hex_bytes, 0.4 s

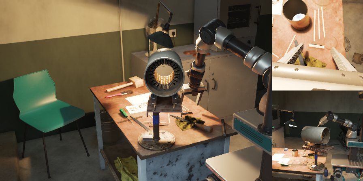R 298 791 1734, -10 91 40, 97 0 23, 104. Camera 868, -2 37 93, 100 4 0

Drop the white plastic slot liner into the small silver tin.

8017FA8E87F580081A3C0
